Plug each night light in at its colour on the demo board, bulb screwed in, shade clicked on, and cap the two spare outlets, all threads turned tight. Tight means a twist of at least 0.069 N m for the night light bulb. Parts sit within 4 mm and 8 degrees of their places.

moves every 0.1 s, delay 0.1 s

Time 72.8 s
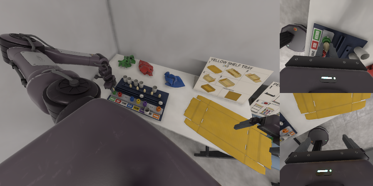C557 R608604260500600500572500430110e605514188 L440664362500600500525500597019e400547319 E544557

hold
hold
L500500499500499500512
hold
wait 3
L500499499500500500500
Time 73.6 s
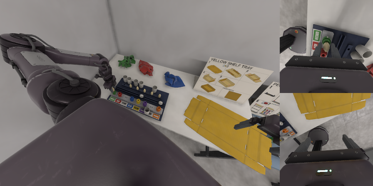C557 R608604260500600500572500430110e605514188 L440664362500600500526500597031e400548319 E544557

L500498499500487500500
L500497499500463500500
L500498498500447500500
L500498499500443500500
L500499499500442500500e499504500
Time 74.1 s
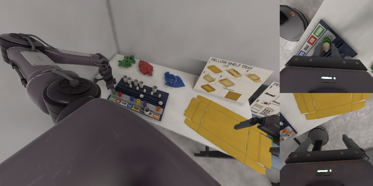C557 R608604260500600500572500430110e605514188 L440664361500600500468500595031e400547319 E544557

L500499499500442501500
L500499499500442501500
L500499498501443500500
L500499498501443500500
L499499498500442500500
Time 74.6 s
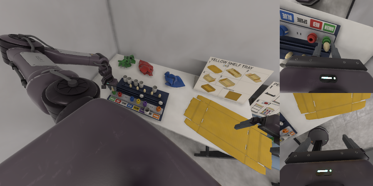C557 R608604260500600500572500430110e605514188 L440663361500600500400500503031e399548319 E544557

L500499499500442500500e499504501
L500499499500442500500
L500499499500442500500
L500499498500442500500
L501499499500442500500
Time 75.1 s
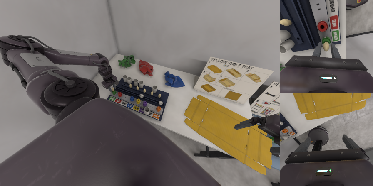C557 R608603260500600500572500430110e605514188 L440663361500600500453500411031e399548318 E544557

Re501500502 L500499499500443500500e500504500
L500499499500443500500
L500499499500442500500
L500500498500442500500
L500499499500442500500
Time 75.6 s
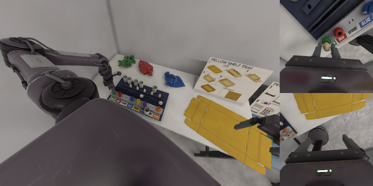C557 R608604260500600500572500430110e605514188 L440664361500600500549500413031e399550318 E544557

Re501500502 L500499499500447500500e500504500
L500499499500456500500
L500499499500470500469
L500499498500487500500
hold
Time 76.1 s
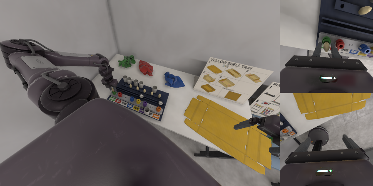C557 R608604260500600500572500430110e605514188 L440664362500600500597500474028e398551317 E544557

hold
hold
hold
L500499499500513500500
L500499499500537500500
L500499498500553500500
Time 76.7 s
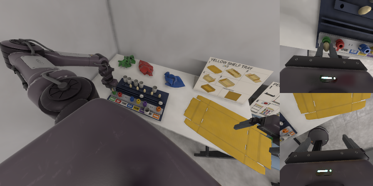C557 R608604260500600500572500430110e605514188 L440664362500600500594500466019e399551318 E544557

L500499498500557500500
L500499498500558500500e501500502
L500499499500558500500
L500499499500558500500
L500499498500557500500
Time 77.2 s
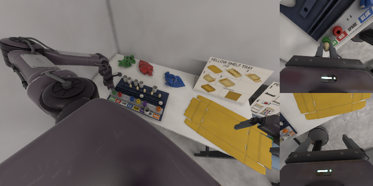C557 R608604260500600500572500430110e605514188 L440664361500600500516500401019e399550318 E544557

L500499498500557499500
Re501500502 L500499498500558499500e500501500
L500499498500558500500
L500499498500558500500
L500499498500558500500
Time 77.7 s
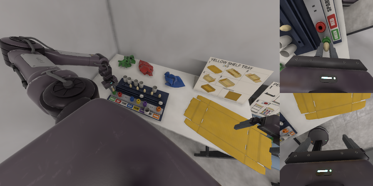C557 R608604260500600500572500430110e605514188 L440664361500600500413500451019e399549319 E544557

L500499498500558500500
L500499498500558500500
L500499498500557500500e501501502
Re499497503 L500499498499557500500
L500499498499558500500
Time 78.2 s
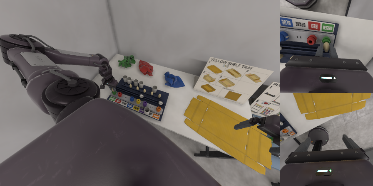C557 R608604260500600500572500430110e605514188 L440664361500600500417500556019e400548319 E544557

L500499498500558500500e501502503
L500499498500558500500
L500499498500553500500
L500499498500545500500
L500499498499530500500
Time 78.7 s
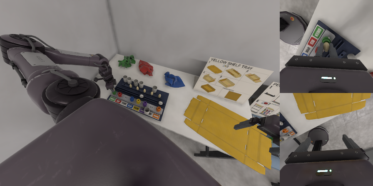C557 R608604260500600500572500430110e605514188 L440665361500600501499499600019e400548319 E544557

L500499499499513500500
hold
hold
L500499498500500500512
hold
hold
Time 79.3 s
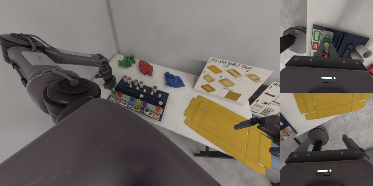C557 R608604260500600500572500430110e605514188 L440665362500600500527500596019e400548319 E544557

hold
hold
hold
L500499499500496500500
L500499499500475500500
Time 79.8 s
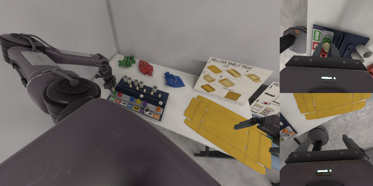C557 R608604260500600500572500430110e605514188 L440665361500600500526500597031e400548320 E544557

L500499499500454500500
L500499499500444500500e499504501
L500499499501442501500
L500498499501442501500
L500499498500442500500
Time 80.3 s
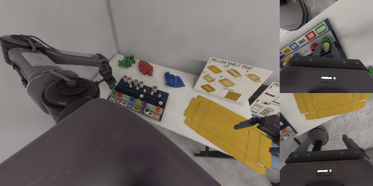C557 R608604260500600500572500430110e605514188 L440664362500600500431500572031e400548319 E544557

L500499499500443500500
L500499499500443500500
Re500500503 L500499498500442500500e499504499
L500499498500442500500
L500499499501442500500
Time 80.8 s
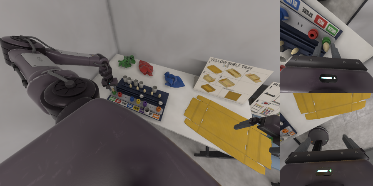C557 R608604260500600500572500430110e605514188 L440664361500600500405500470031e399549319 E544557

L499499499500442500500
L500499499500442500500
L500499499500443500500
L500499498500443500500e500503501
L500499498500442500500
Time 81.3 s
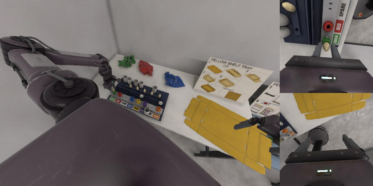C557 R608604260500600500572500430110e605514188 L440664361500600500484500401031e399549318 E544557

L500499499500442500500
L500499499500442500500
Re501500502 L500499499500443500500e500505500
L500499499500444500500
L501499499500451500500
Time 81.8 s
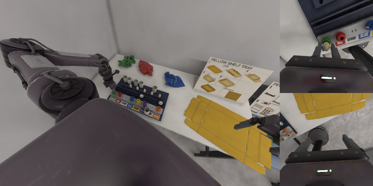C557 R608604260500600500572500430110e605514188 L440664362500600500574500433031e399550318 E544557

L500500497500462500469
L500499498500479500500
L499499499500493500500
hold
L500499499
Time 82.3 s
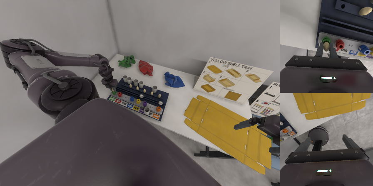C557 R608604260500600500572500430110e605514188 L440665361500600500597500474020e399551318 E544557

hold
L500499499500504500500
L500499499500525500500
L500499499500547500500
L500499499501556500500
L500499499501557500500e501500502
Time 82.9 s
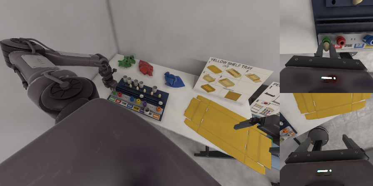C557 R608604260500600500572500430110e605514188 L440665361500600500573500432019e399550318 E544557

L500499499500557500500
L501499499500558500500
L501499499500558500500
Re501500502 L501499498500558500500e500501501
L500499498500558499500
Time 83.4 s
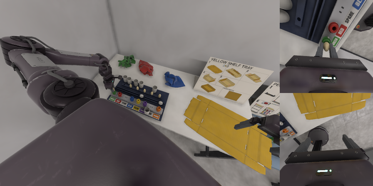C557 R608604260500600500572500430110e605514188 L440664362500600499472499404019e400549319 E544557

L500499498500558499500
L500499498500558500500
L500499498500558500500
L500499498500558500500
L500499498500558500500
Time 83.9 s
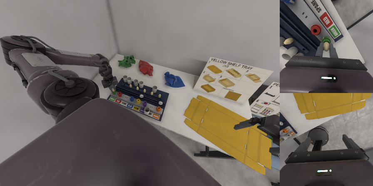C557 R608604260500600500572500430110e605514188 L440665362500600500404500472019e400549319 E544557

L500499498500557500500e500502501
Re499497503 L500499498500557500500
L500499498500558500500
L500499498499558500500e500501503
L499499498499558500500
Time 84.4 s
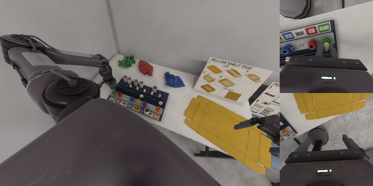C557 R608604260500600500572500430110e605514188 L440665362500600501432499573019e400548319 E544557

L499499498500556500500
L499499498500549500500
L499499498500538500500
L499499499500522500500
hold
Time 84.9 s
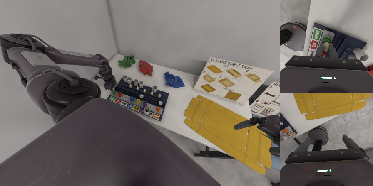C557 R608604260500600500572500430110e605514188 L440665361501600500524499597019e400548319 E544557

hold
L500499499500500501500
hold
hold
L499499498500500500512
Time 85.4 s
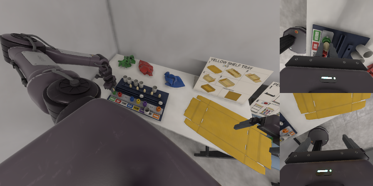C557 R608604260500600500572500430110e605514188 L440665362500600500527500596019e400548320 E544557

hold
hold
hold
hold
hold
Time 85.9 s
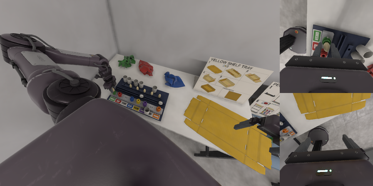C557 R608604260500600500572500430110e605514188 L440665361500600500527500596031e400548319 E544557

L501499499500496500500
L501499500500475500500
L501499499500453500500
L500499498500444500500
L500499498500443500500e499504500
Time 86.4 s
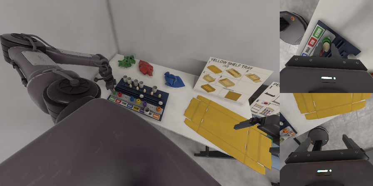C557 R608604260500600500572500430110e605514188 L440665361500600500479500598031e400548320 E544557

L500499499500442500500
L500498499500442500500
L500499499500442501500
L500499499500442501500
L500499499500442500500
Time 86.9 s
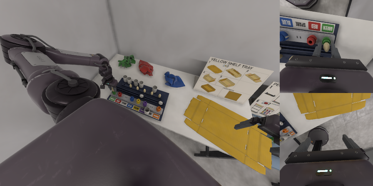C557 R608604260500600500572500430110e605514188 L440665362500600500403500525031e400548319 E544557

Re501500502 L500499498500442500500e499504499
L500499498501443500500
L500499499501443500500
L499499498500442500500
L500499499500442500500
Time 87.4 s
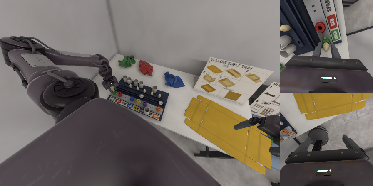C557 R608604260500600500572500430110e605514188 L440665361500600500443500418031e399549319 E544557

L500499499500442500500
L500499499500443500500e501503502
L500499499500442500500
L500499499500442500500
Re501500502 L500499498500443500500e500504500
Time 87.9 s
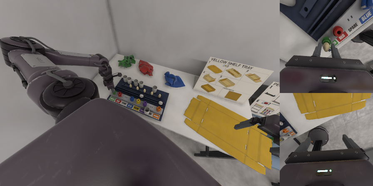C557 R608604260500600500572500430110e605514188 L440665362500600500538500408031e399549318 E544557

L500499498500444500500
L500499500500451500500
L500499499500462500469
L501499499500479500500
L500499498500493500500
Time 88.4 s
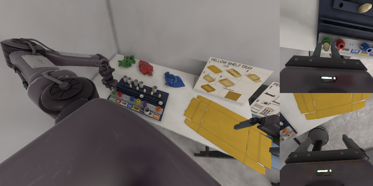C557 R608604260500600500572500430110e605514188 L440665362500600500596500471031e399551318 E544557

hold
hold
hold
L500499499500504500500
L500499499500525500500
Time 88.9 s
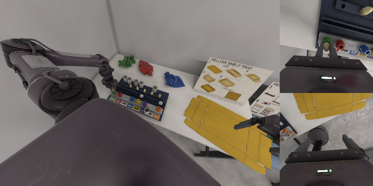C557 R608604260500600500572500430110e605514188 L440665361500600500596500473019e399551318 E544557

L500499499500547500500
L500499499500556500500
L500499498500557500500e500500502
L500499498500558500500
L500499498500558500500
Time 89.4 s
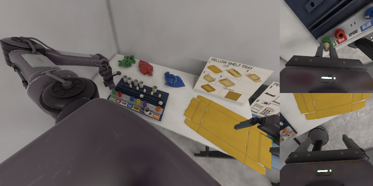C557 R608604260500600500572500430110e605514188 L440665361500600500526500403019e399549318 E544557

L500499498500558500500
L500499498500558500500
L500499498500558500500e500501502
L500499498500558500500
L500499498499557500500
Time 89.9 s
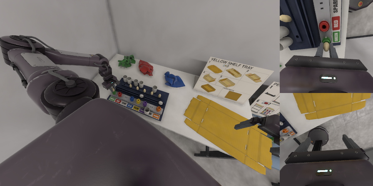C557 R608604260500600500572500430110e605514188 L440665361500600500433500426019e399549319 E544557

L500499498499557500500
L500499498500558500500
L500499498500558500500e500501502
L500499498500558500500
L500499498500557500500
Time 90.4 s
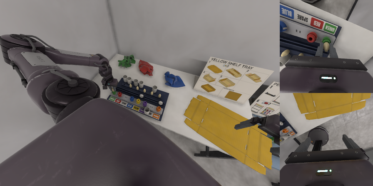C557 R608603260500600500572500430110e605514188 L440665362500600500407500537019e400548319 E544557

L500499498500558500500
L500499498500558500500
L500499498500558500500
Re501500502 L500499499500556501500e501503502
L500499499500549501500
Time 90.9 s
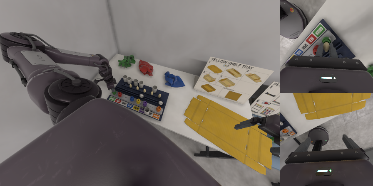C557 R608604260500600500572500430110e605514188 L440665361500600500480500598019e400547320 E544557

L500499499500539500500
L499499498500523500500
hold
hold
hold
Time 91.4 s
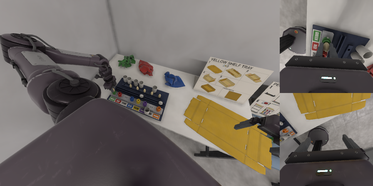C557 R608604260500600500572500430110e605514188 L440665361500600500526500596019e400548320 E544557

L500499498500501500514
hold
hold
hold
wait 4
L500493499500494500500
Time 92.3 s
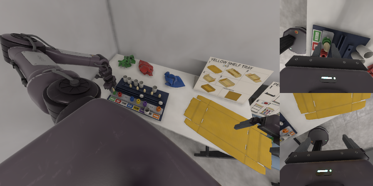C557 R608604260500600500572500430110e605514188 L440665361500600500527500596033e400548320 E544557

L501486499500485500500
L501478499500471500500
L503473501500459500500
L512476506500453500500
L524483512500451500500
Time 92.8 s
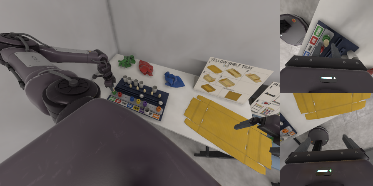C557 R608604260500600500572500430110e605514188 L441655362500600500476500597033e398546317 E544557

L536491519500451500500
L544497524500451500500
L547502525500450500500
L546507524500450500500e540514534
L540515520500450500500e540512529
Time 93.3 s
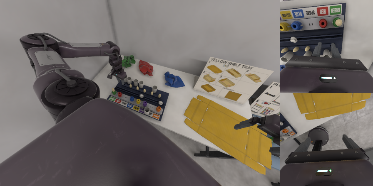C557 R608604260500600500572500430110e605514188 L463653374500600500407501537033e414554332 E544557

L530521515501450501500e534512521
L517522508501451501500e526513514
L508518504501455500500e515511507
L503514500501467499500e509507504
L500508498500480500500
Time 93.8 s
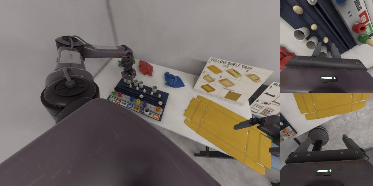C557 R608604259500600500572500430110e605514187 L475664381500600500413500451033e425559339 E544557

L500502499500490500500
hold
hold
hold
L499505498
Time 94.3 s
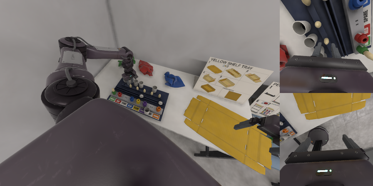C557 R608604260500600500572500430110e605514188 L475666381500600500420500440033e425560339 E544557

L499512498
L500519498
L501523499
L500520499
L500512499
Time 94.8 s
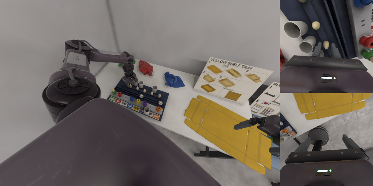C557 R608604260500600500572500430110e605514187 L475676381500600499420500441033e429564340 E544557

L499505498
hold
hold
L500498499500500500467
hold
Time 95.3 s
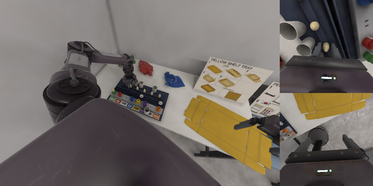C557 R608604260500600500572500430110e605514188 L475678381500600500420500440033e430565340 E544557

hold
hold
hold
hold
hold
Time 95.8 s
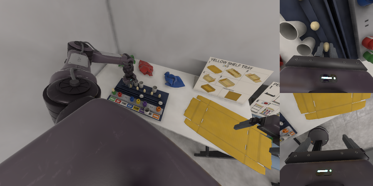C557 R608604260500600500572500430110e605514188 L475678381500600499420500441019e430565340 E544557

hold
L500494499501491500500
L500486498501480500500
L499475496500464500500
L495467494500450500500
L488466486500445500500
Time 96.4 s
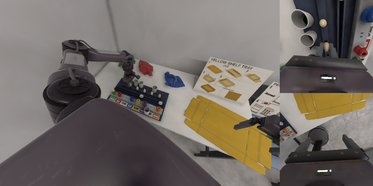C557 R608604260500600500572500430110e605514187 L474668380500600501460500408019e424561338 E544557

L481469477499443500500
L473477468499442500500
L468486461500443500500
L469494461500443500500
L472499466499443499500
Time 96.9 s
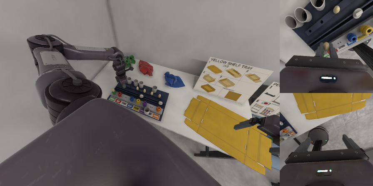C557 R608604260500600500572500430110e605514188 L460658363500600501564501423019e407551327 E544557

L480504475499442499500
L488508484500445500500
L494508492500458500500
L498506497500474500500
L500503498500488500500
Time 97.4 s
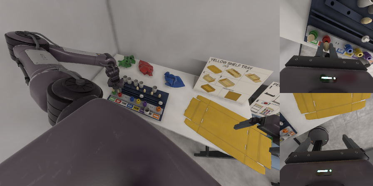C557 R608604260500600500572500430110e605514188 L453661356500600500600500494019e403547323 E544557

L500501498500496500500
hold
hold
L500500499
L500502499
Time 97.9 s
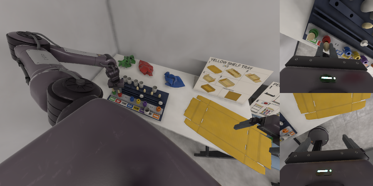C557 R608604260500600500572500430110e605514188 L453662356500600500600500501019e403548323 E544557

L500504499
L500504499
hold
L500501498500504500500
L500501498500525500500
